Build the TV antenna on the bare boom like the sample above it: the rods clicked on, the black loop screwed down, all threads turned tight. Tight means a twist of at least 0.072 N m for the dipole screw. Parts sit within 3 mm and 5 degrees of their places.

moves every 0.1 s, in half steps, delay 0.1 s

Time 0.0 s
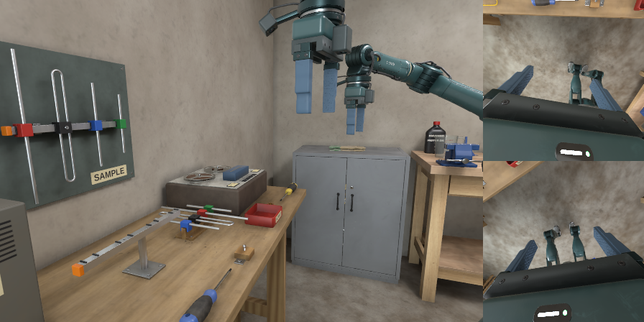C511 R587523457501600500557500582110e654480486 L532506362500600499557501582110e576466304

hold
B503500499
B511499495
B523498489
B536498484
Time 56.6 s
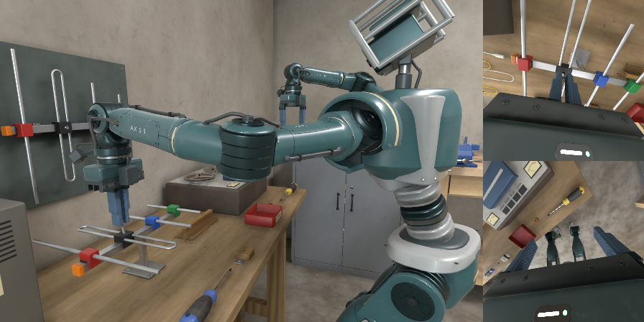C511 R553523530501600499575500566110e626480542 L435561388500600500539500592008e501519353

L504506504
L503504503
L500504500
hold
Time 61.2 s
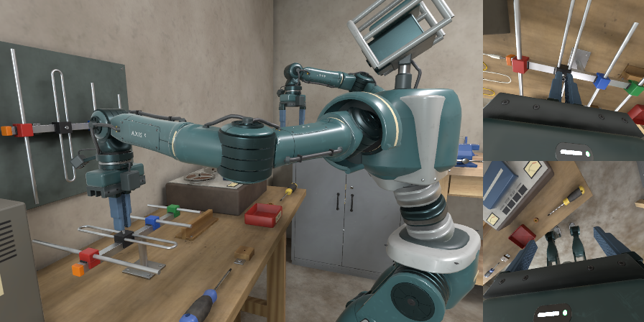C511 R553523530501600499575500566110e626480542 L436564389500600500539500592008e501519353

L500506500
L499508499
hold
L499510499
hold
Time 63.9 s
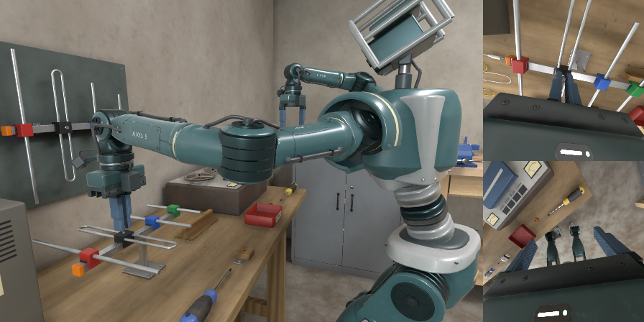C511 R553523530501600499575500566110e626480542 L436564389499600500539501592008e501520353

hold
hold
L497506497
L496506498
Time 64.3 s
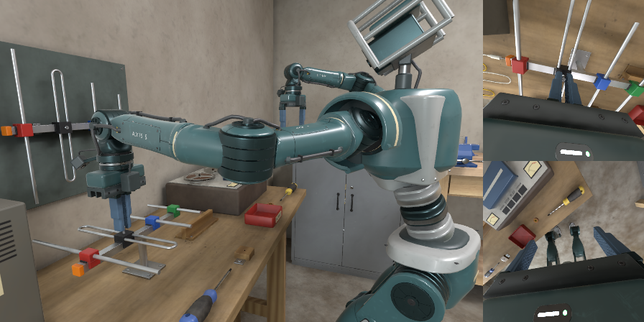C511 R554523530501600499575500566110e626480542 L436564389500600500539500592008e501520353

L497506500
hold
L501502501
hold
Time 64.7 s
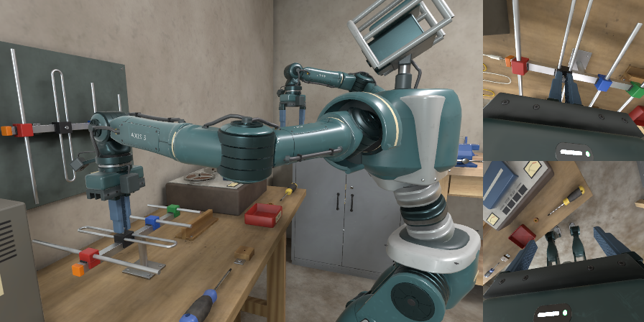C511 R553523530501600499575500566110e626480542 L436565389500600500539500592008e501519353

L500504500
L500506500
L500508500
L500508500
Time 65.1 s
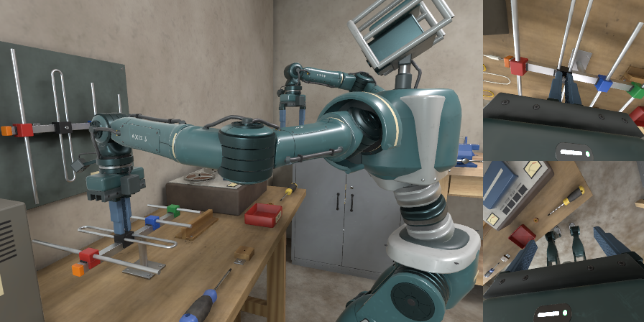C511 R553523530501600499575500566110e626480542 L436566388500600499539501592008e501520353

hold
L499508501
L499508501501500499500
L499508499
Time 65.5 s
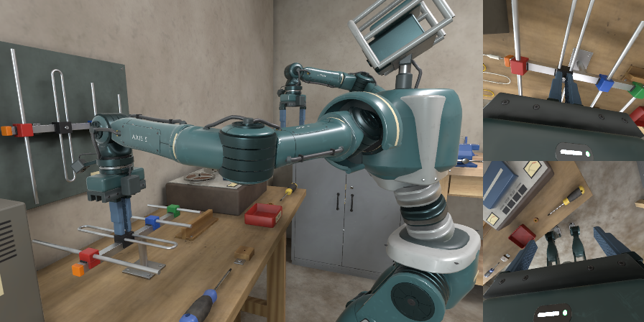C511 R554523530501600500575500566110e626480542 L436566388500600499539501592008e501520353

L499506499499500499500
hold
L500506500
L499502499
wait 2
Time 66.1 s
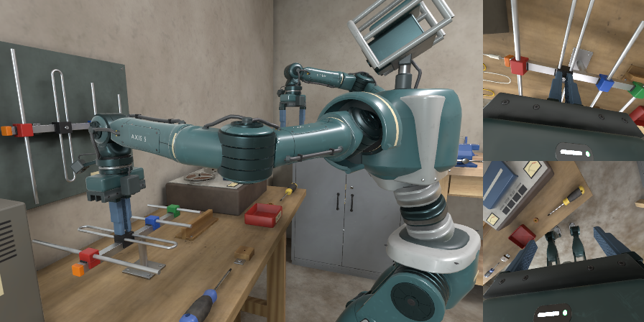C511 R553523530501600499575500566110e626480542 L436566388501600499539500592008e501519353

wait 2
L499502499500542500500
L499502499501586499500
L499502499501608499500
L499502499501610499500
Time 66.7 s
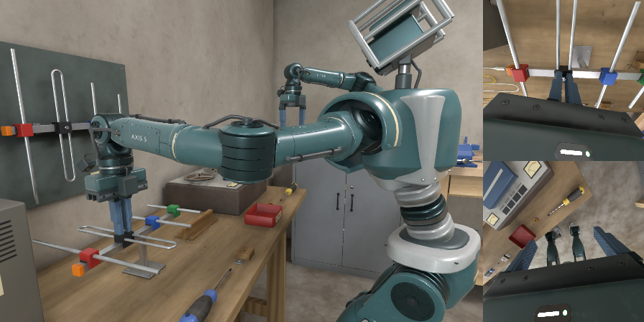C511 R554523530501600499575500566110e626480542 L436566388501600499563500577008e501520353

L499502499501610499500
L497502497501610499500
L497502497501610499500
L497502497501610499500
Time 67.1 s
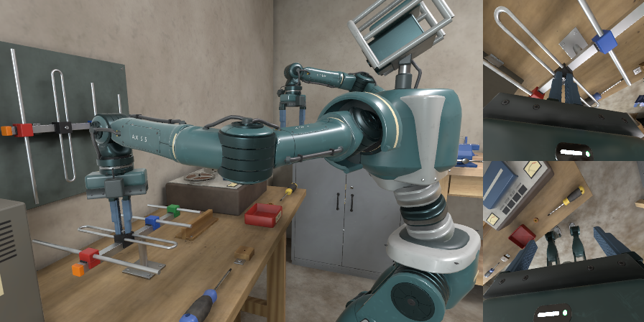C511 R554523530501600499575500566110e626480542 L436566389501600499599499511008e501520353

L496502498501610499500
L495502497503610500500
L495502497503610500500
L495502497501610501500
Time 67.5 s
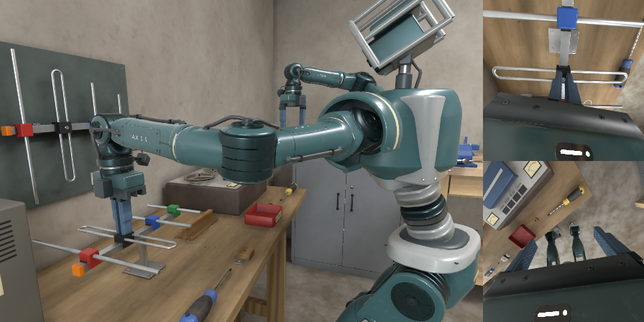C511 R554523530501600499575500566110e626480542 L437566388502600499578498438008e501520353

L493502498501610501500
L493502498503610500500
L493502498503610500500
L493502501501602501500
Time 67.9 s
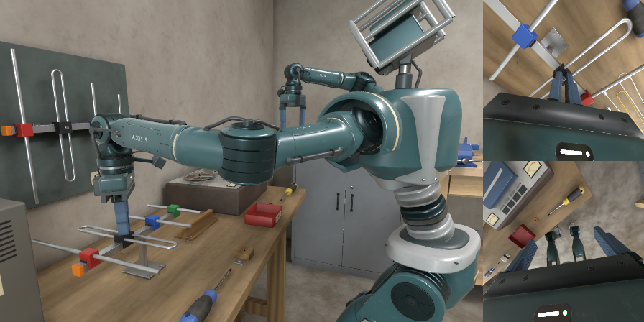C511 R554523530501600499575500566110e626480542 L437566388502600499513499401008e501520353

L493502501501566501500
L493502501501528501500
hold
hold
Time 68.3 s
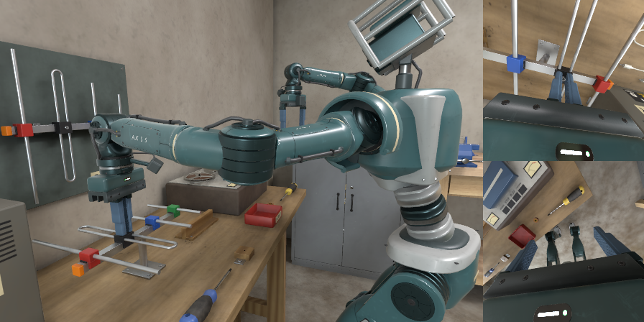C511 R554523530501600499575500566110e626480542 L437566388502600499465499406008e501520353

L497502500500500500500
hold
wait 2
L500500500500500500500
hold
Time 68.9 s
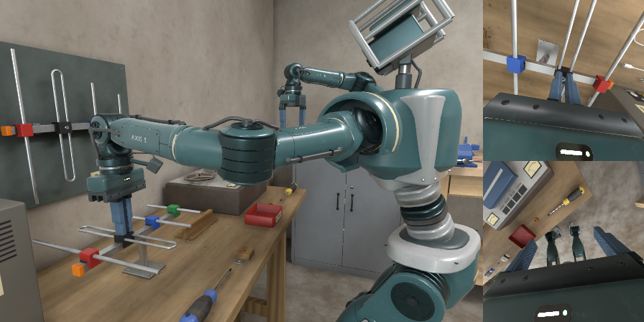C511 R554523530501600499575500566110e626480542 L437566388502600498465499406008e501520353

hold
hold
L499502501501494501510
L496502501500456503507
L494500502498416504500
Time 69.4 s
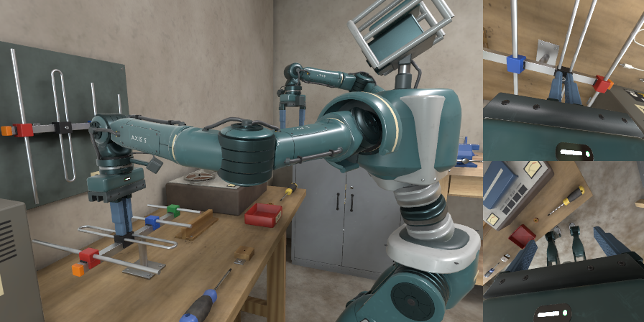C511 R553523530501600499575500566110e626480542 L437566388502600499466499406011e501520353

L496500501497392503500
L500500500499388501500
L500500500499388501500
L500500500499388501500
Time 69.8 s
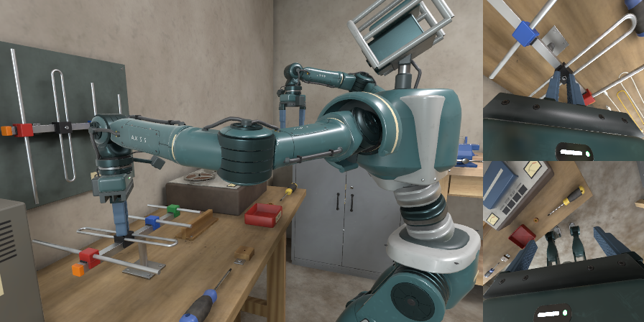C511 R553523530501600499575500566110e626480542 L436566388501600499533499405015e501520353

L500500500499388501500
L501500499499386501500
L500500500499388501500
L500500500499388501500
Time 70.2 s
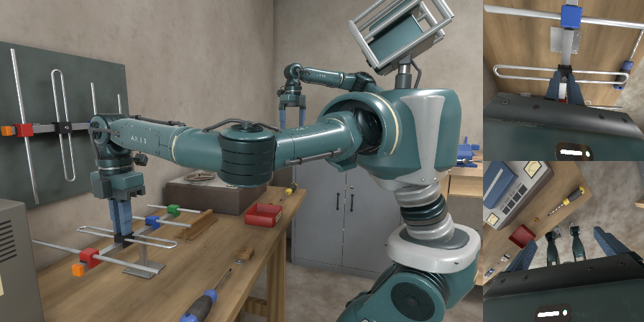C511 R553523530501600499575500566110e626480542 L436566388501600499591499458015e501521353

L500498500499388501500
L500500500497388500500
L500500500497388500500
L500498500497386503500
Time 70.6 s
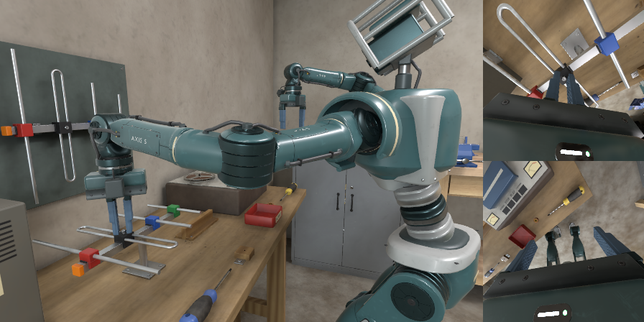C511 R553523530501600499575500566110e626480542 L436566388501600499593499535015e501521353

L501500499499386501500e502500496
L500500500499388501500
L500500500499388501500
L501498501499388501500
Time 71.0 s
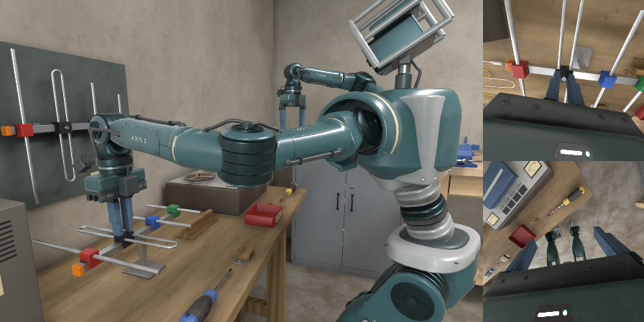C511 R553523530501600499575500566110e626480542 L436566388501600499539500592015e501521353

L500500500499388501500
L500500500499388501500
L500500500499388501500
L500500500499388501500
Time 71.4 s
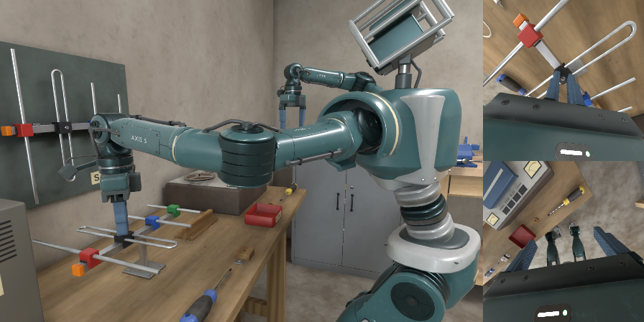C511 R553523530501600499575500566110e626480542 L436566388501600499461501592015e501521353

L500498500499388501500
L500500500499386501500
L500500500497386500500e499492499
L500500500499402501485
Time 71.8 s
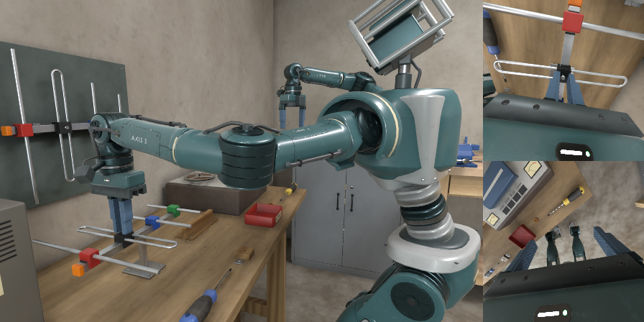C511 R553523530501600499575500566110e626480542 L436565388501600500407501536015e501522353

L500498500499478501500
L500500500501558499500
L497500500501602499500
L497500500501612499500
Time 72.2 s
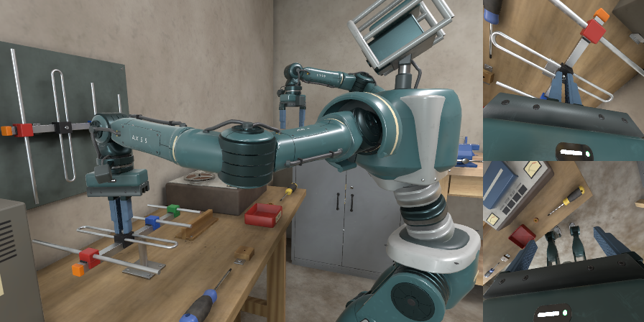C511 R553523530501600499575500566110e626480542 L436565388501600499401501517008e501521353

L497500500503614500500
L497500500503614500500
L497500500501614499500
L497500500501614499500
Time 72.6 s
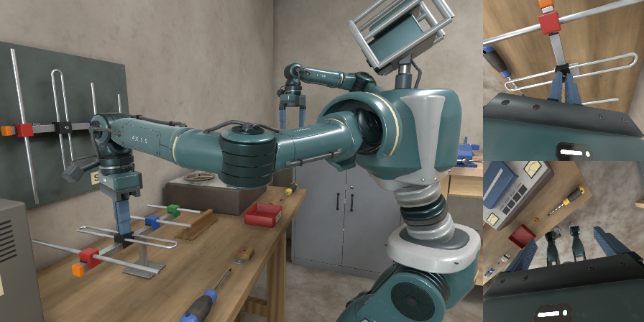C511 R553523530501600499575500566110e626480542 L436565388501600499442501582008e501522353

L497500500503614500500
L497500500503614500500
L497500500503614500500e499494499
L497500500501614499500
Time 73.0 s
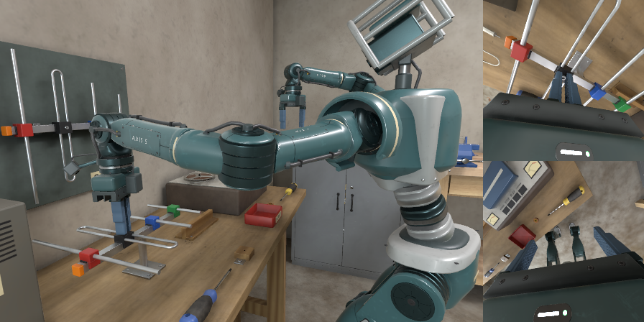C511 R553523530501600499575500566110e626480542 L436566388501600499519501598008e501522353

L497500500501614499500
L499500501501614499500
L499500501503614500500
L499500501504614499500
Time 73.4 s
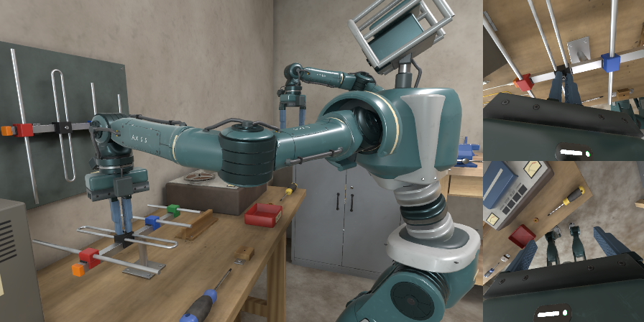C511 R553523530501600499575500566110e626480542 L436566388501600499584500554008e501521353

L499500501503614497500
L499500501501612499500
L499500501501612499500
L499500501501612499500
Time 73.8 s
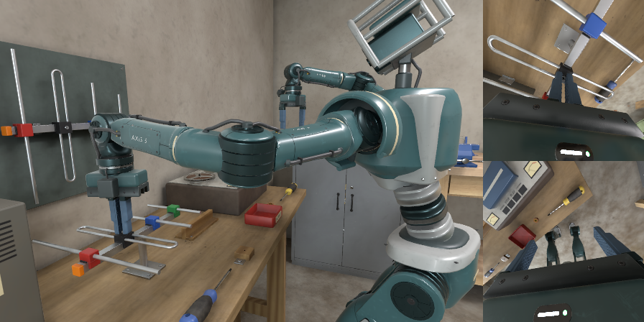C511 R553523530501600499575500566110e626480542 L436566388501600499597499477008e501521353

L499500501503614497500
L499500501504614499500
L499500501504612499500
L499500501503612500500
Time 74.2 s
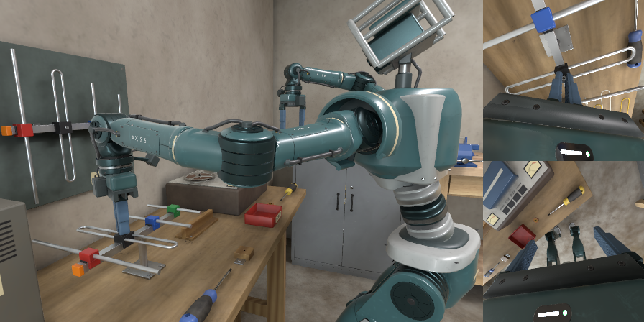C511 R553523530501600499575500566110e626480542 L436566388501600499551499414008e501521353

L499500501501612499500
L499500501501606499500e499494499
L499500501503568500500
L500500500501528501500
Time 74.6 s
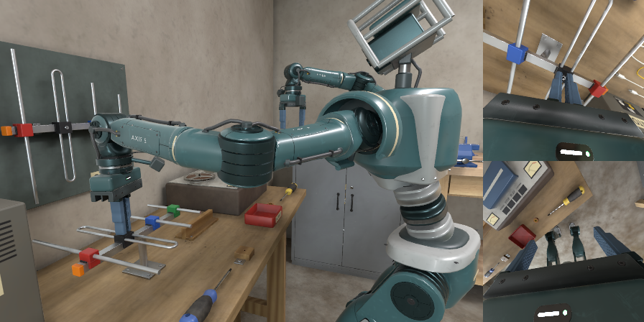C511 R553523530501600499575500566110e626480542 L436566388501600499475499403008e501521353

hold
hold
L499500501500454500510
L499500501500410500507
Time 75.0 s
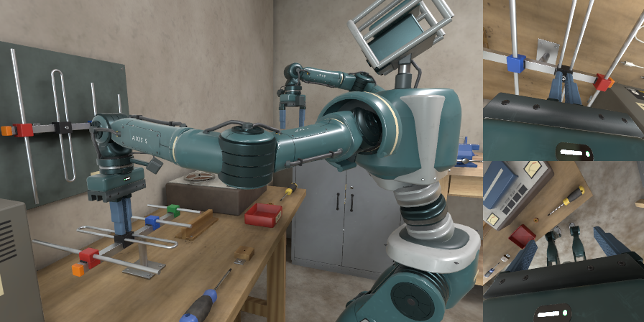C511 R553523530501600499575500566110e626480542 L436566388501600499463499407008e501521353

L500500500499388501500
L501500499499388501500
L500500500499388501500
L500500500499386501500
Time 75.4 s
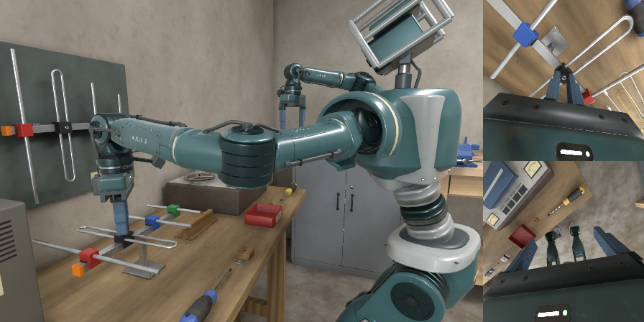C511 R553523530501600499575500566110e626480542 L436566388501600499532499405015e501522353

L500500500497388500500e497492500
L500500500497388500500
L500500500499388501500
L500500500499388501500
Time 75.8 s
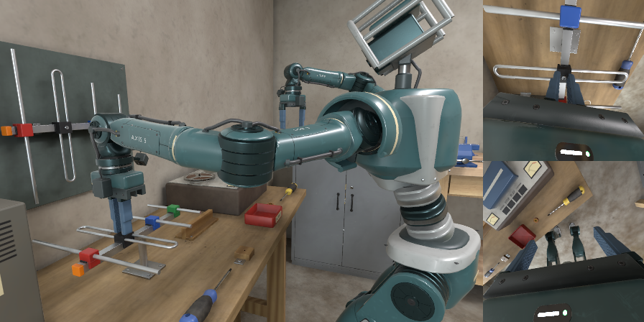C511 R553523530501600499575500566110e626480542 L436566388501600499591499457015e501521353

L500500500499386501500
L499498501497386503500
L500500500499388501500
L501500499499388501500
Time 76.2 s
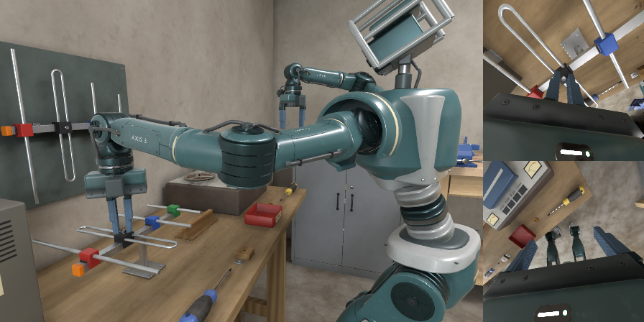C511 R553523530501600499575500566110e626480542 L436565388500600499593500536015e501521353

L500500500499386501500e499494499
L500500500497388500500
L500500500499388501500
L500500500499388501500
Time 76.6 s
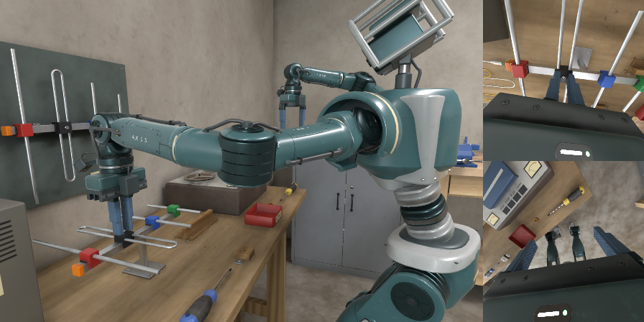C511 R553523530501600500575500566110e626480542 L436565388501600499539501592015e501520353

L500500500499386501500
L500500500499388501500
L500500500499388501500
L500500500499388501500
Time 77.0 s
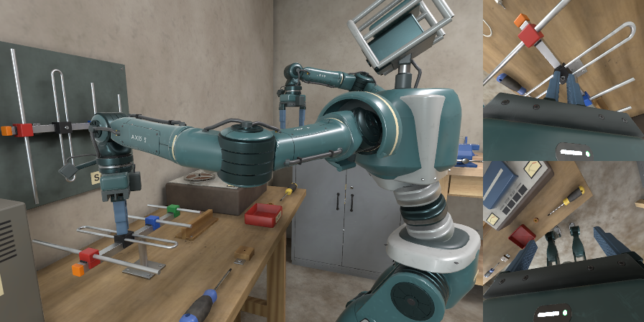C511 R553523530501600499575500566110e626480542 L436565388501600499461501592015e501521353

L500500500499386501500
L500500500499386501500
L500500500499388501500
L500500500499402501485
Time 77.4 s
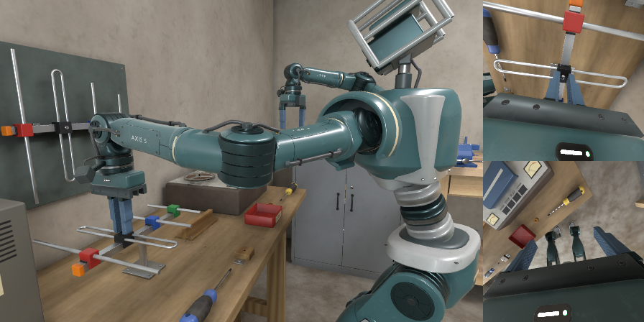C511 R553523530501600499575500566110e626480542 L436565388501600499407501535015e501521353

L500500500500476500500e500494497
L500500500500558500500
L499500501500604500500
L499500501501614499500
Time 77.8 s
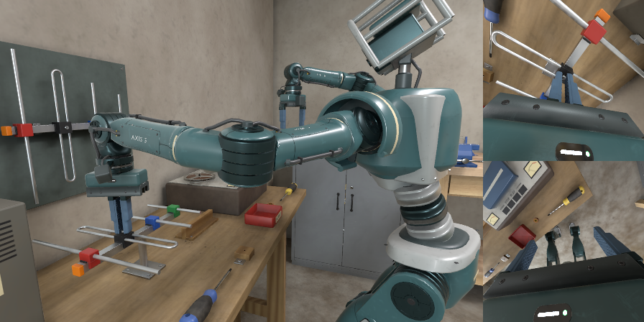C511 R553523530501600499575500566110e626480542 L436565388501600499401501516008e501521353

L499500501501614499500
L499500501503614497500
L499500501503614497500
L499500501504614499500
